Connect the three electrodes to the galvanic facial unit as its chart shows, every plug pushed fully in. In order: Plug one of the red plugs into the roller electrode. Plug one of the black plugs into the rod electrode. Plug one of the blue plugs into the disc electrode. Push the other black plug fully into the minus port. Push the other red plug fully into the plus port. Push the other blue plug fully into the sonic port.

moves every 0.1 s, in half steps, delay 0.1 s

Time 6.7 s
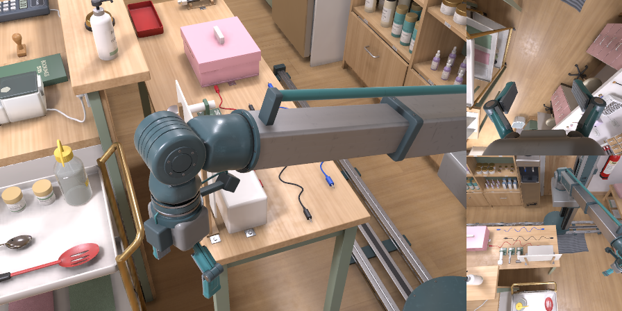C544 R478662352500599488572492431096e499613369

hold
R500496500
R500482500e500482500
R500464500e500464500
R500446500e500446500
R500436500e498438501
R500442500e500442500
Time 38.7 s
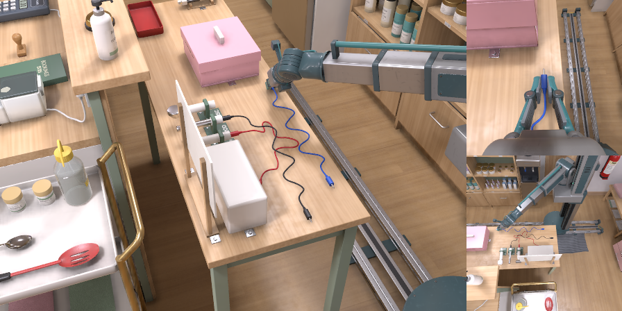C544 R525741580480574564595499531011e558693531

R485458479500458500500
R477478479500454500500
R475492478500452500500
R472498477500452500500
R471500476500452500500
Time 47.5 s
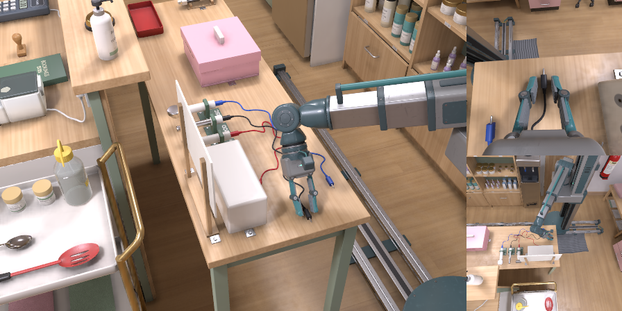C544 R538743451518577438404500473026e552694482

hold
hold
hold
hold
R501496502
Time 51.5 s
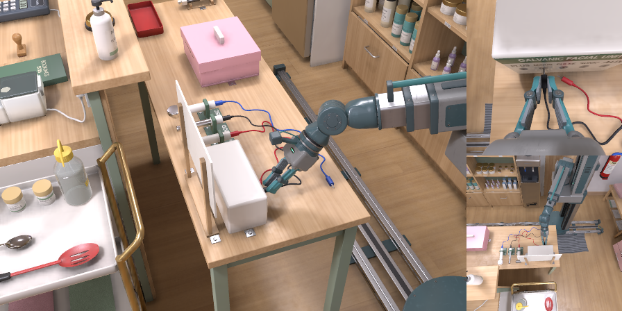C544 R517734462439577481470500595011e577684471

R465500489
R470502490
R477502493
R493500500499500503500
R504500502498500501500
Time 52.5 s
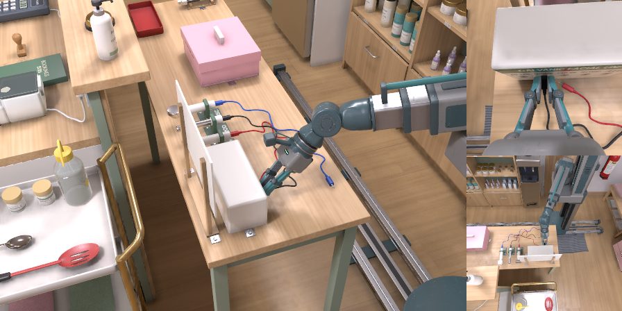C544 R514734461438576480470500595011e573685470

hold
R507498503502500499500
hold
hold
hold
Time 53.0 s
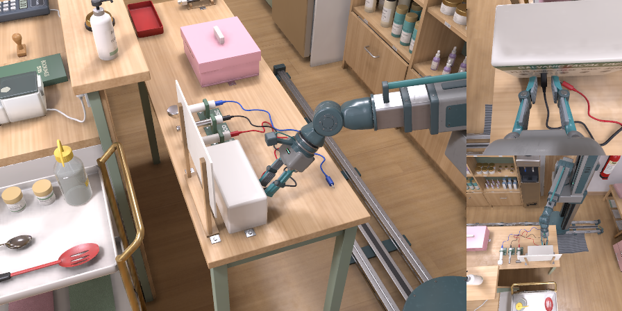C544 R515733462439577481470500595026e574685470

R507488503500498500500
R518466506500494500500
R525448510499484498500
R527440514501472497500
R518454517501464497500
R504476521502458496500
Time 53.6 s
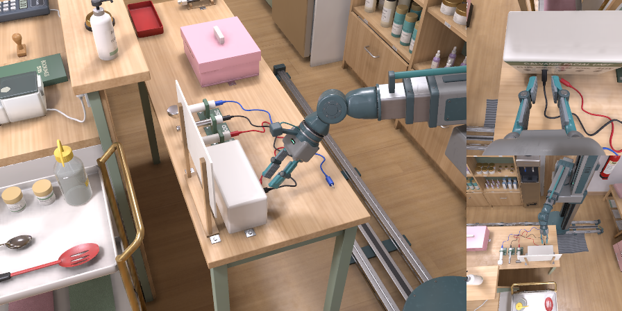C544 R519726463441577476462500592026e576678473

R491496524502458496500
R485506526504456495500
R484510524504458495500
R487510525504458495500
R487510525504458495500
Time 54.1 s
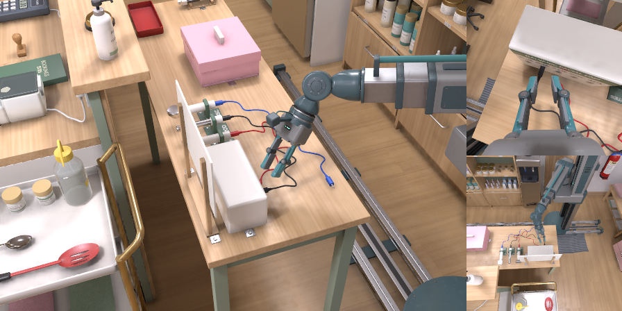C544 R518724468454579461435500576026e568676485

R485510526504458495500
R484510524504456495500
R485510526505456497500
R485510526505458497500
R485510526508458497500
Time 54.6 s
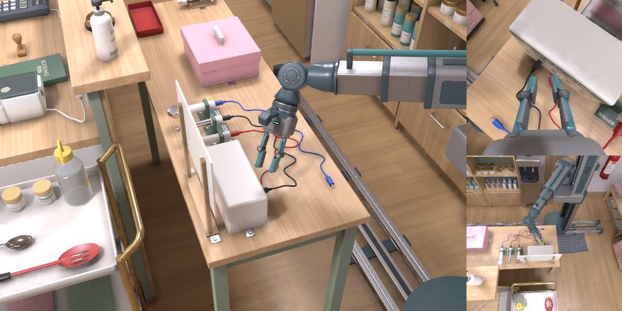C544 R514726474473582450412500548026e552677496

R488514522506462499500
R490520518505468497500
R494522513503480498500
R495514508502490499500
R499506503
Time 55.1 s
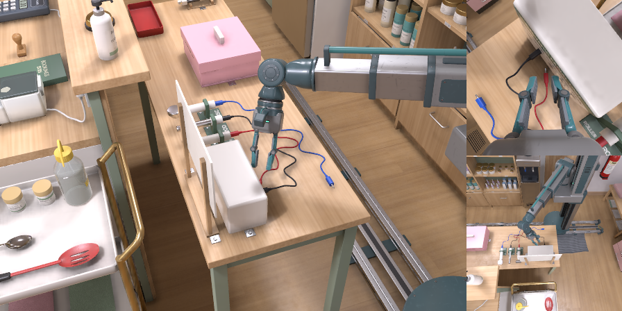C544 R512730478486585449404500527026e544678500

hold
hold
R499516498500506500495
R498532497498512501500
R497550492498516501500
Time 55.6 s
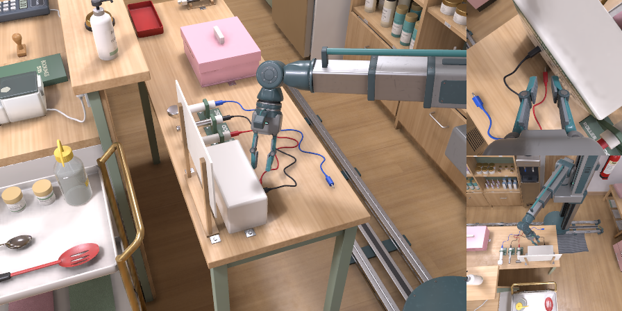C544 R512732478486585449404500527022e544679500

R497558492497514499500
R497556492497510499500
R499544494
R499526498
hold
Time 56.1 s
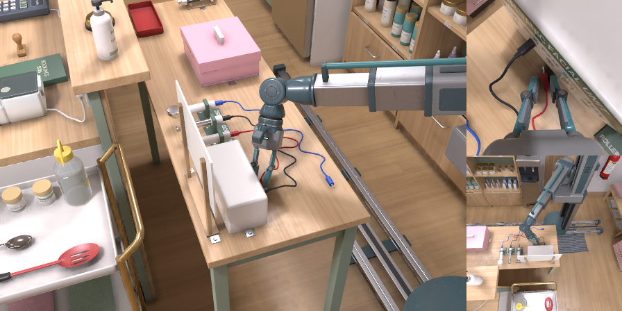C544 R511743477481584448406501535021e545689499

R500502500
hold
hold
R500500500500500500479
hold
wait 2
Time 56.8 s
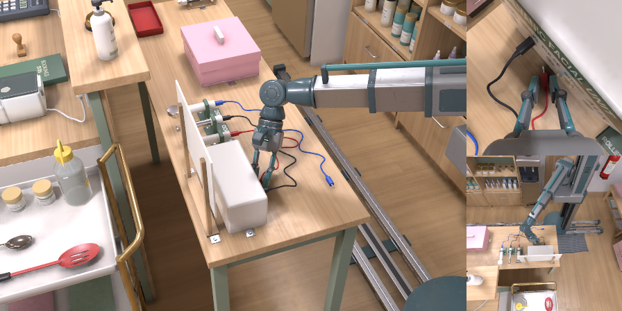C544 R511744477481584449406500535015e546691499

hold
hold
R501484502
R505458504501502502500
R517436501501510502500
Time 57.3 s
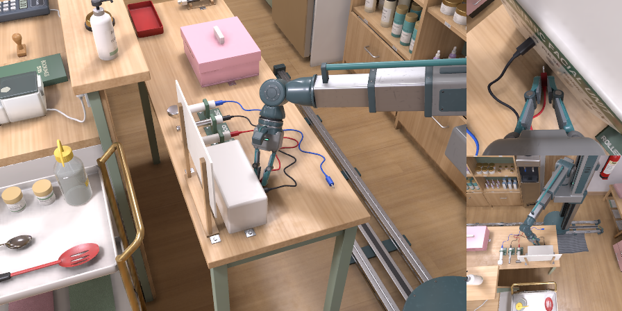C544 R512741477481584449406500535011e546688499

R535432492500524500500
R549442481500536500500
R559460473500542500500
R558474469501546502500
R555484468500546500500
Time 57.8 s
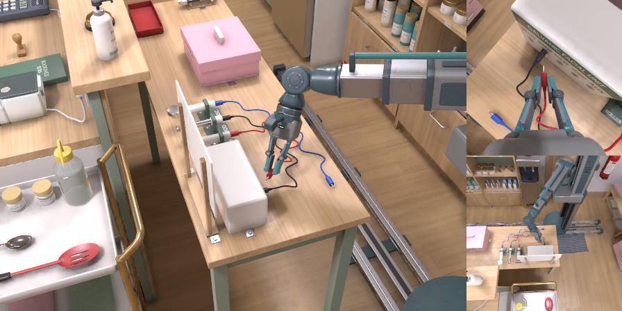C544 R520730474471584454416500554011e559679494

R549488465500546500500
R543494464500546500500
R537500461500546500500
R530508460498546501500
R523514457499546503500
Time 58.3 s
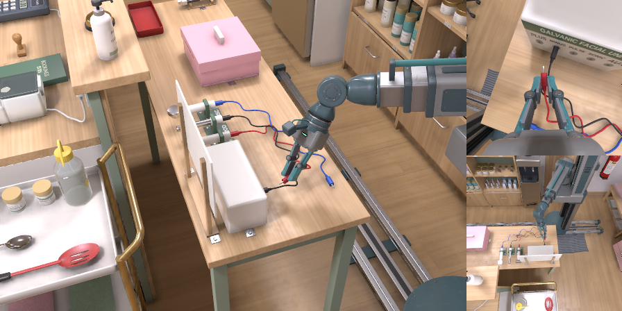C544 R530728466457584468440500580011e578677481

R517520456501546502500
R506522456500542500500
R487524461500532500500
R479520470500522500500
hold
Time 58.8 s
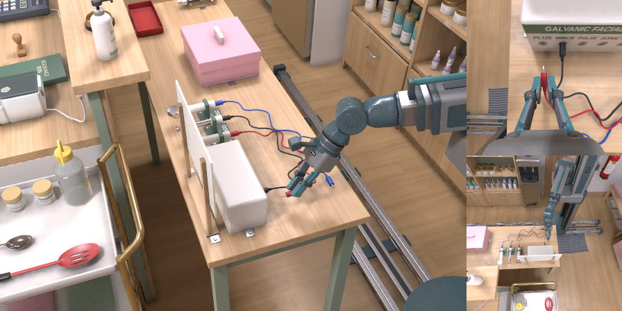C544 R531733457448584482467499594011e586680466

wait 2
R500500500
hold
R488500496
R465500489497500499500
R451500486
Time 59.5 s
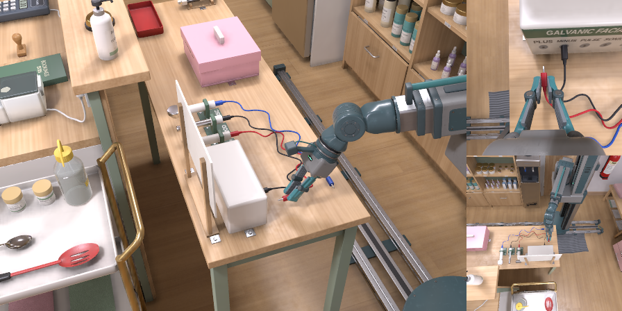C544 R529734455448584484470499595011e582681463

R451502486
R461500487
R468500490
R469500488498500501500
R465502489499500503500
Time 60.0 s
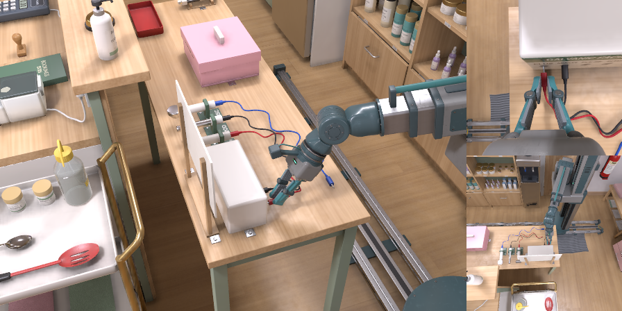C544 R520734453448584483470500595011e574681462

R467502488498500504500
hold
R485502495
R498502501499500503500
R504502502
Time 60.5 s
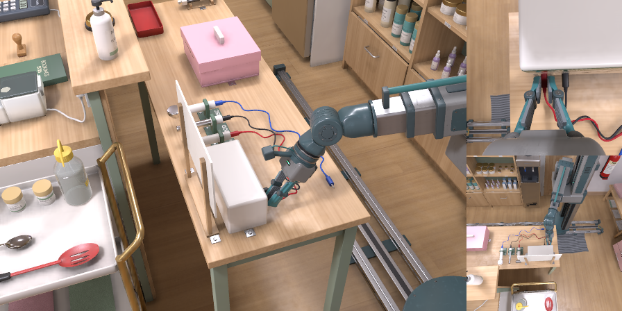C544 R517734452448584483470501595011e571682461

R507502503500500500500
R508500502
hold
R508500502
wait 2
R508500502501500497515
hold
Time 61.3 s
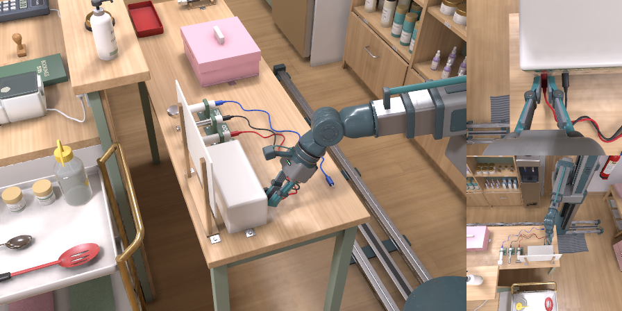C544 R517734452447583483470501595011e572682461

hold
hold
hold
hold
R507486503500496500500
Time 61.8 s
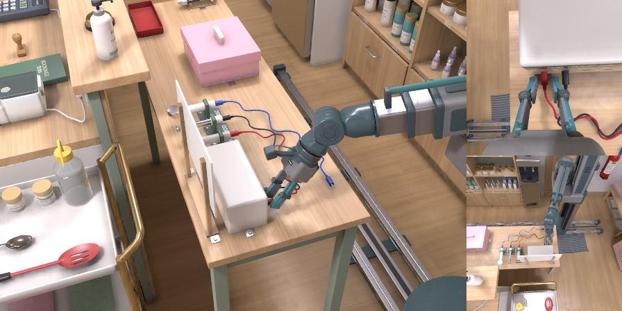C544 R518734452448584483470501595026e572682461

R519462507500492500500
R532444513501482502500
R542440519499470503500
R543456523499460503500
R539478528498456504500
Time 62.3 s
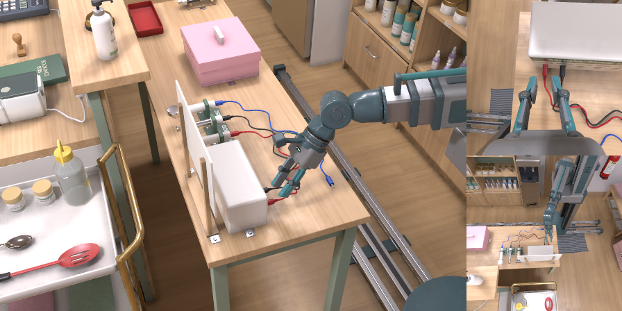C544 R524725454450583477458500591026e576675465

R535496530498454504500
R535504530497454502500
R535506530497452502500
R535506530497452502500
R533506531498454504500
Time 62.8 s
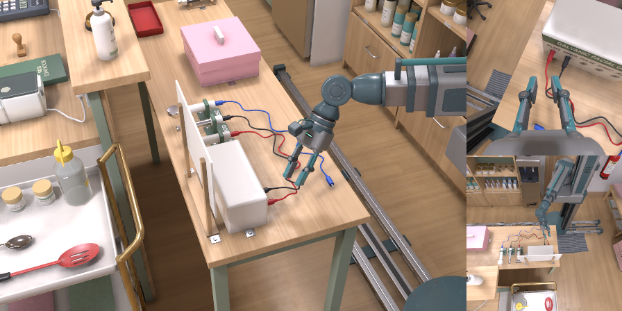C544 R533724461461581457427501568026e579674480

R533506531497454502500
R535506530497454502500
R535508530497454502500
R535508530497454502500
R534506533498454501500
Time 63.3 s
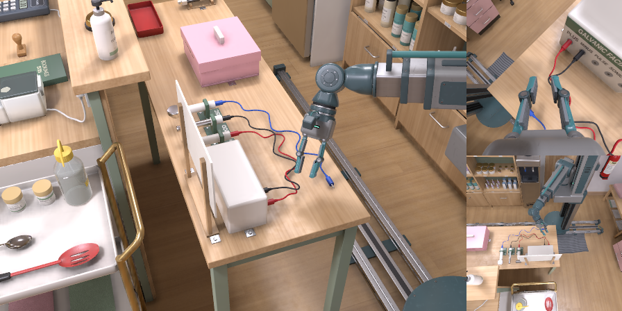C544 R540725467475580445409500542026e578676490

R534506533497452499500
R534506533497452499500
R536506532496454500500
R536506532496454500500
R536506532497454499500
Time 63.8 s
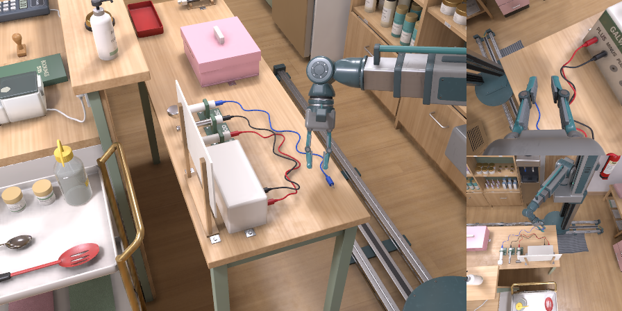C544 R548727474495578438400500508026e574678500

R536508532497454499500
R532512529496458498500
R528520525496464498500
R518520517497476499500
R510514508500486500500
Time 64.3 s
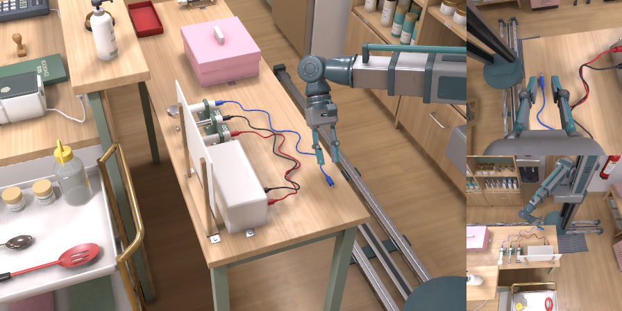C544 R555730481516576437403500475026e569682507

hold
hold
hold
R501530494
R504556491
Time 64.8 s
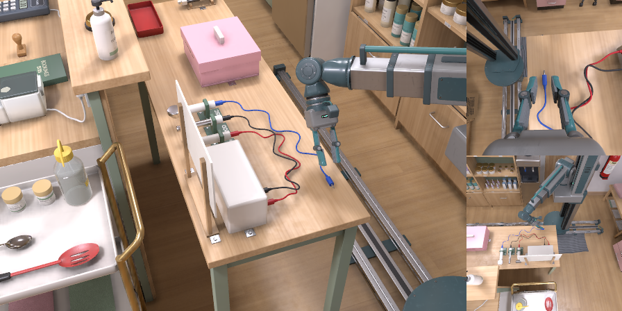C544 R556731481517576438404500473026e568683507

R504572488502498499500
R504564488
R502542492
R502520496
hold
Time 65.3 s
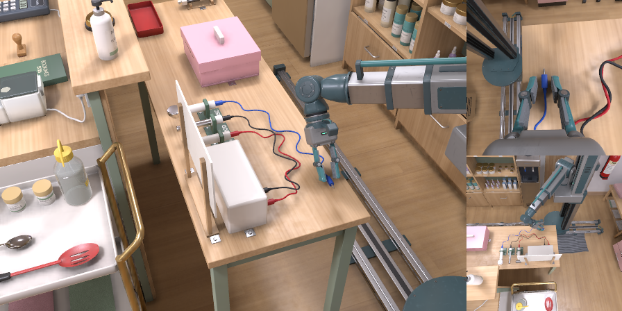C544 R556743479518577438404501472026e568693505

hold
hold
R498500501500500500474
hold
R500500500
hold
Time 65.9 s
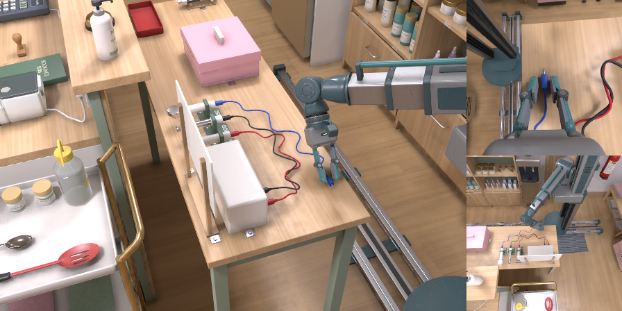C544 R556743479518577439404500472019e568693505

hold
hold
R498496501500502500500
R498472504500510500500
R494448506500520500500
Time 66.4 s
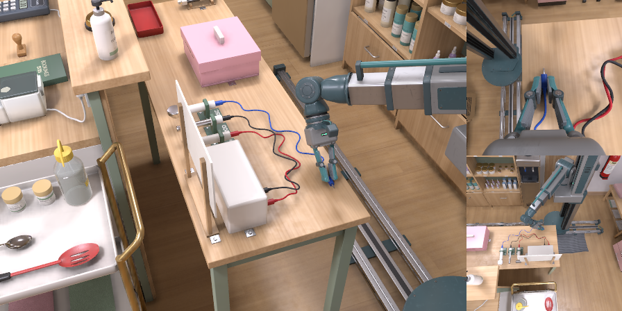C544 R556743479518577438404501473011e569692505

R489434509498532501500
R480436510498538501500
R472450508498544501500
R465462505500546500500
R464472503500546500500
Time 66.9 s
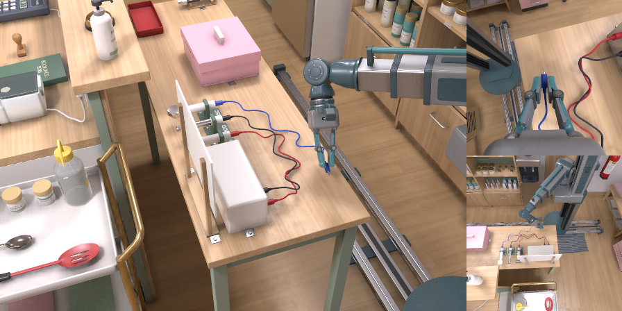C544 R552731481501577436400500498011e575682507

R464474503500546500500
R465476505500548500500
R464480506498548501500
R464484506500548500500
R463486504501546502500
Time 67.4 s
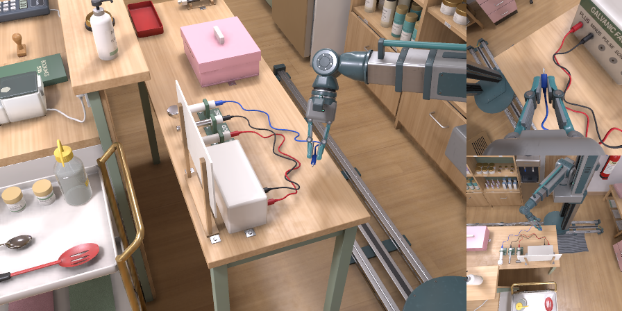C544 R545726482481577439405500530011e578678506

R463490504501546502500
R465494505501546502500
R465498508500548500500
R465502508500548500500
R464508506500548500500
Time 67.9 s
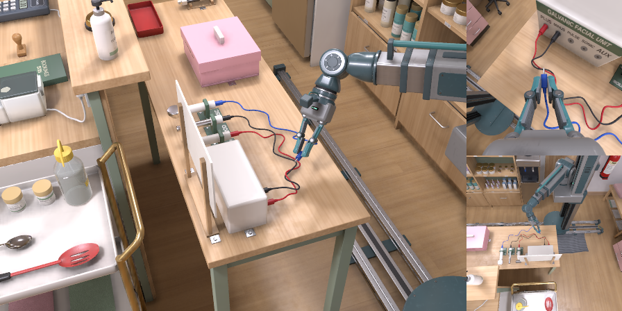C544 R537724483459577451423500564011e583677501

R465514505500546500500
R465518505500546500500
R466520507501546502500
R464520506501548502500
R464522506501546502500
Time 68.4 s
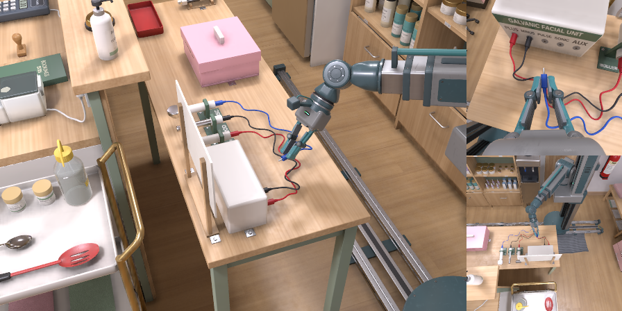C544 R529727484446577466447500585011e583679495

R460530499500536500500
R457538496500524500500
R468530494
hold
hold
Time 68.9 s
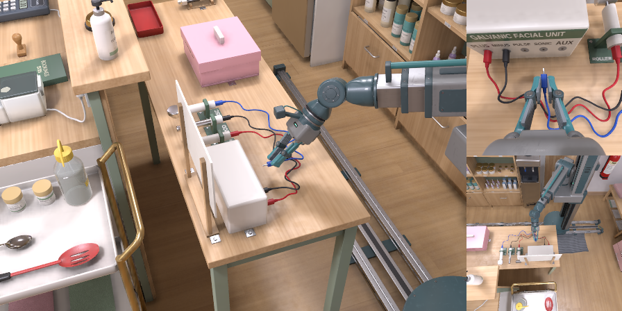C544 R521733484439577480469500595011e579684489

hold
R476502491
R454502484
R445502480
R454500484
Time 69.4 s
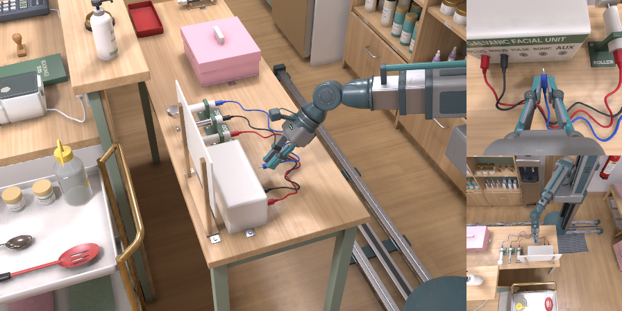C544 R517734483439577481470500595011e576685488

R465500489
R470500490
R468500490499500503500
R464500487
R469500491
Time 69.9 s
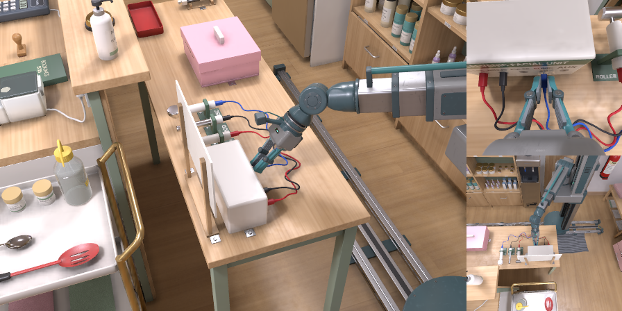C544 R509734481439577481470500595011e568685486

R477502493
R493500500
R504500502499500503500
R507500503
R508500502500500500500
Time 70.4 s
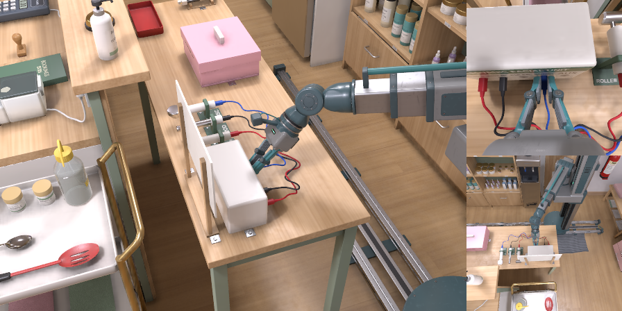C544 R508734480439577481470500595011e567685486

R508500502
hold
hold
R508500502501500497515
hold
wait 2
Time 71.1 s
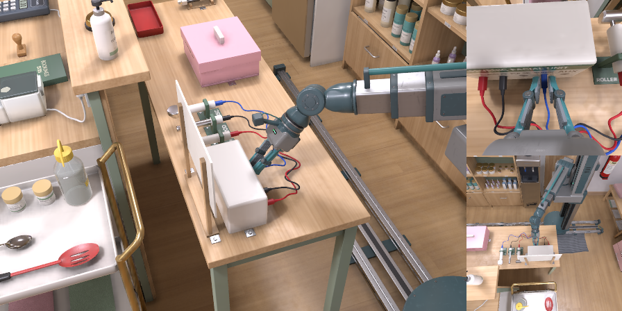C544 R508734480439577481470500595019e567685486

hold
hold
R507488503
R518466506
R535440514
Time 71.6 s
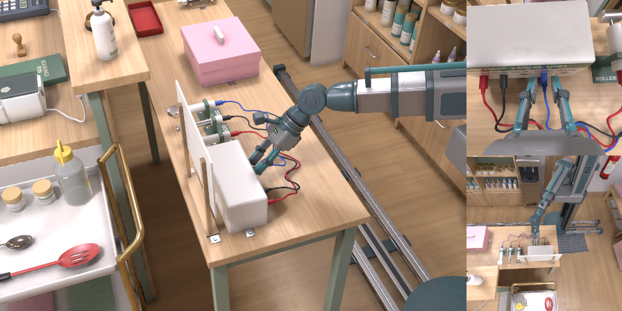C544 R509733481439577481470500595026e567685486

R550422523
R564416535
R575420545
R575432548
R564446543
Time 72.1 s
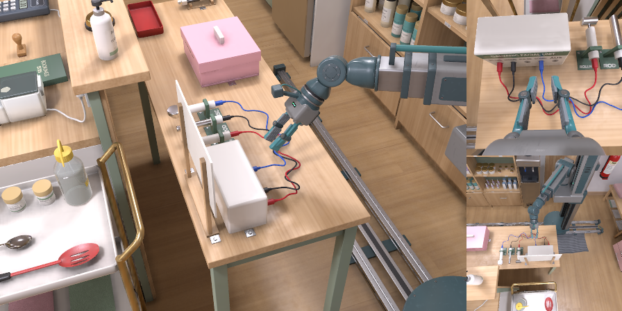C544 R524715488439577481470500595026e582669491

R544464529
R522482517
hold
hold
hold
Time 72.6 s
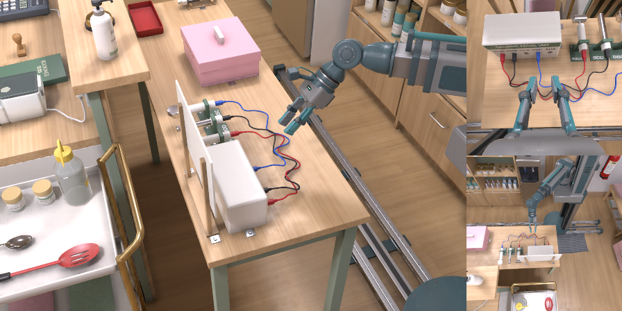C544 R529710492439577481470500595026e587665494

hold
hold
hold
hold
hold
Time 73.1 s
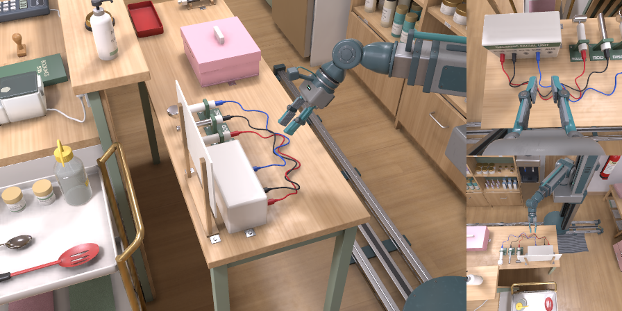C544 R529710492439577481470500595026e587665494

hold
hold
hold
hold
hold
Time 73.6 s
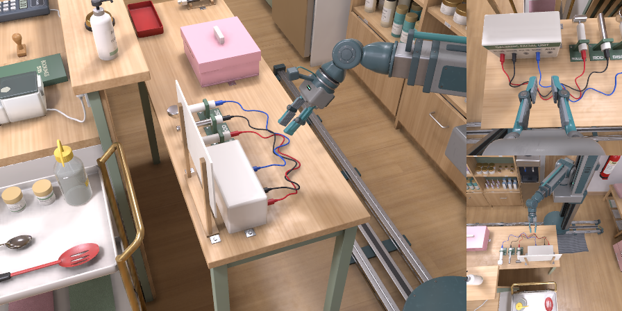C544 R529710492439577481470500595026e587665494

done
